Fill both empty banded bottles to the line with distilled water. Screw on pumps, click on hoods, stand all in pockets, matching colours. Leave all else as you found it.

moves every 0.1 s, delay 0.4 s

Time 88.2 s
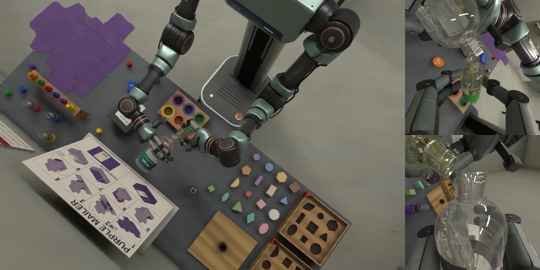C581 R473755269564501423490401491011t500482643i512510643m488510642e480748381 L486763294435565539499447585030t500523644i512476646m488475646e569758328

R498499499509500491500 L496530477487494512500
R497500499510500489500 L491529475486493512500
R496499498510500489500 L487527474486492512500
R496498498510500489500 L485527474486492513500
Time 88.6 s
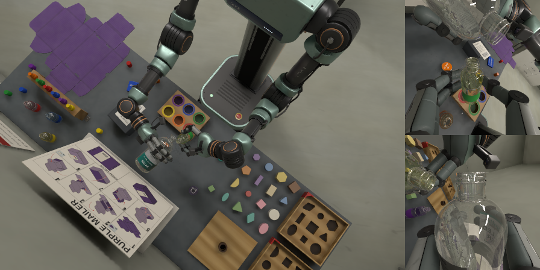C581 R473755269564501423483403485011t500482643i512510643m488509642e479746380 L486773287425560528500458591030t500523644i512476646m488475646e577762331

R497498498510500489500 L486526475486492513500
R498498499510500489500 L487524477486492512500
R499498499510500490500 L488523478486491511500
R499498500510500489500 L489522479487491510500
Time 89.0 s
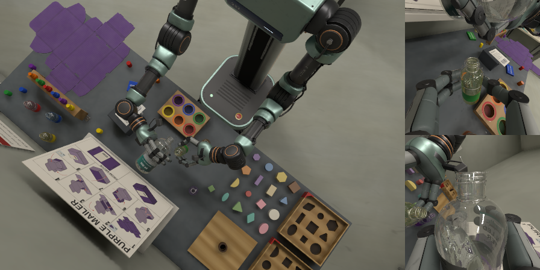C581 R471756267564502423468410471011t500482643i512510643m488509642e477744379 L481785276414550510497476597030t500523644i512476646m488475646e581764333

R499497500511500488500 L491520481488491508500
R499497501511500488500 L494515486491492505500
R500497501511500488500 L498511492495494502500
R501497502511500488500 L500504497498497501500
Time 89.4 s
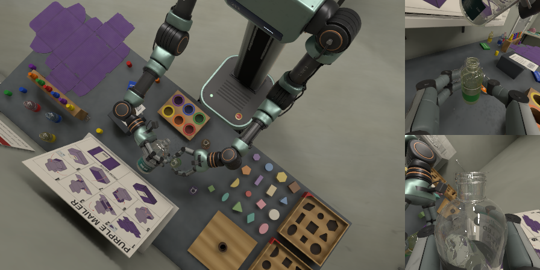C581 R470756266565503424454421458011t500482643i512510643m488509642e476741377 L476795266407536491488493599030t500523644i512476646m488475646e580764333

R502496503511500488500
R501496503510500489500
R501497503510500489500
R500497502509500490500
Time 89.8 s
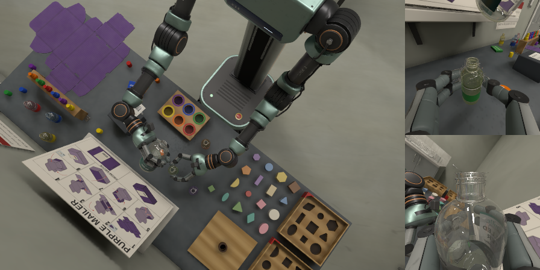C581 R469755266565503424441439447011t500482643i512510643m488509642e475740376 L474800261407530480480501598030t500523644i512476646m488475646e578763333

R501498502507500493500
R501497502504500495500
R501497503503500497500
R501498502
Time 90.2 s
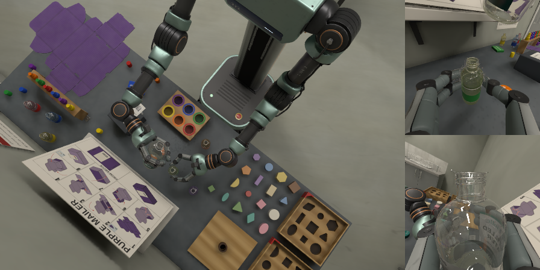C581 R469755266566504425434455440011t500482643i512510643m488509642e475740377 L474800261407530480480501598030t500523644i512476646m488475646e578763333

hold
hold
hold
L501498501
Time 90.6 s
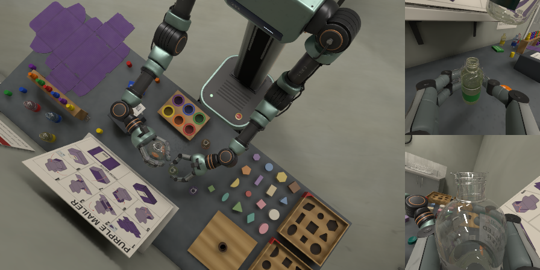C581 R469754267566504425431464437011t500482643i512510643m488509642e474740377 L474800261407530480480501598030t500523644i512476646m488475646e578763333

hold
hold
hold
hold
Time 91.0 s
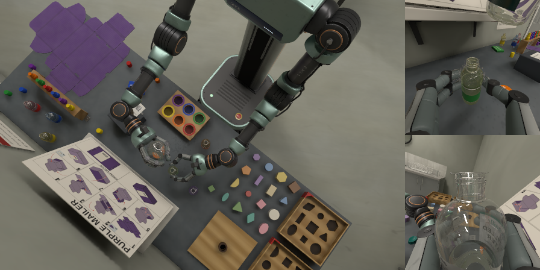C581 R469755266566504425431464438011t500482643i512510643m488509642e474740377 L474800261407530480480501598030t500523644i512476646m488475646e578763333

hold
R502498502
hold
hold
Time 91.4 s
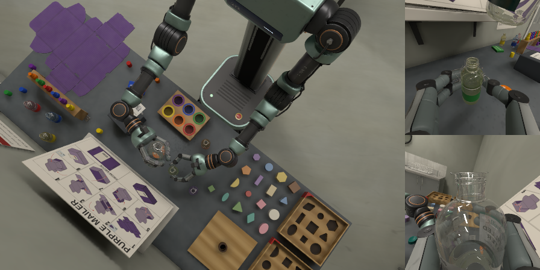C581 R469755266566504425431464438011t500482643i512510643m488509642e474740376 L474800261407530480480501598030t500523644i512476646m488475646e578763333

hold
R501498502 L501500501
L501502501
L501504501
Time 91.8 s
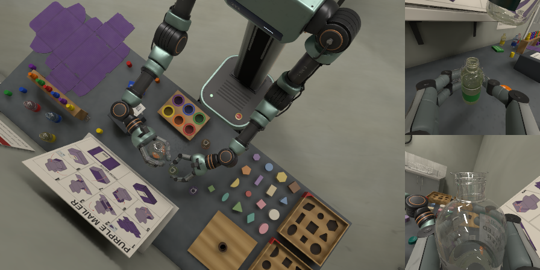C581 R469754266566504425431464438011t500482643i512510643m488509642e475740377 L474800261407530480480501598030t500523644i512476646m488475646e578763333

R501498502 L500504501
L500504501
L501504502
L501504502
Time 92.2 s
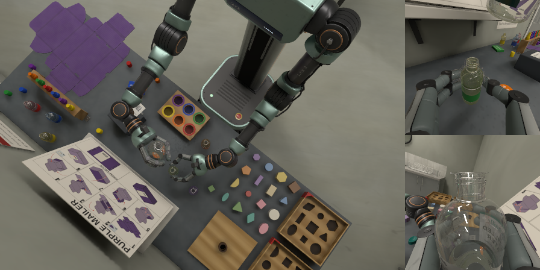C581 R469754266566504425431464438011t500482643i512510643m488509642e475740377 L474801261407530480480501598030t500523644i512476646m488475646e578763332

L501505502500500499500
L501505501
L501505501
L501505501
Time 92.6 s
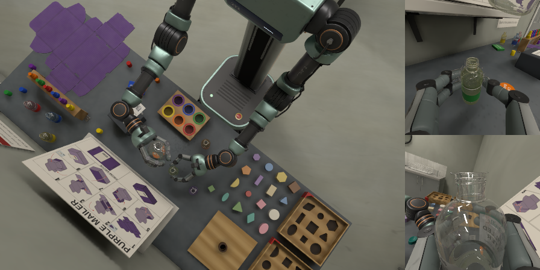C581 R469754266566504425431464438011t500482643i512510643m488509642e475740377 L474803261407530480480501598030t500523644i512476646m488475646e577763332

L500504501
L500504501
L501504501
L501504501
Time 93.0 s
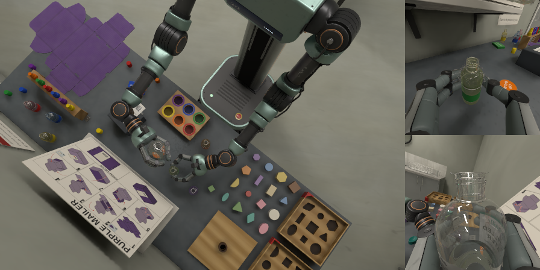C581 R469754267566504425431464438011t500482643i512510643m488509642e475740377 L474806261407531480480501598030t500523644i512476646m488475646e577762331

L501504501
L501504501
L501505502
L501504501
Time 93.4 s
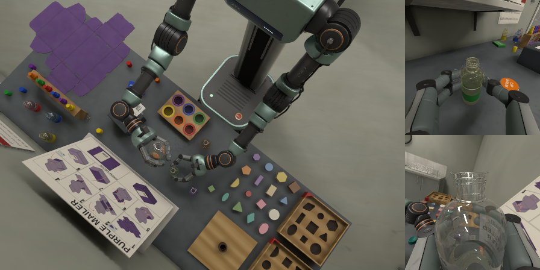C581 R469754267566504425431464438011t500482643i512510643m488509642e475740377 L474809261407531480480501598030t500523644i512476646m488475646e576762330

L501504501
L501503501
L501498501
L501498502
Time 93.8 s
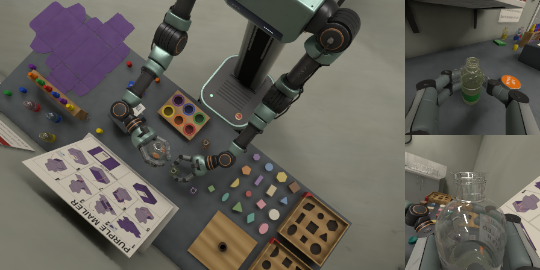C581 R469754266566504425431464438011t500482643i512510643m488509642e475740377 L474811261407531480480501598030t500523644i512476646m488475646e575761329

hold
hold
hold
hold
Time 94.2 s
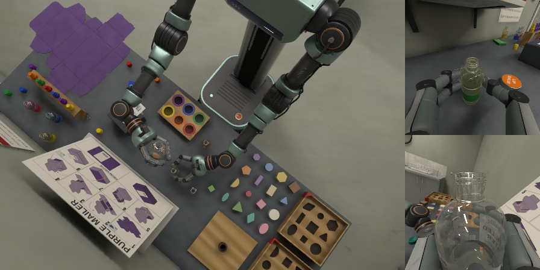C581 R469754267566504425431463438011t500482643i512510643m488509642e475740377 L474812261407531480480501598030t500522644i512476646m488475646e575760328

Lt500473488i500521493m500522493
Lt500487496i500510498m500510498
Lt500501500i500500501m500499500
Lt500502500i500499500m500499500
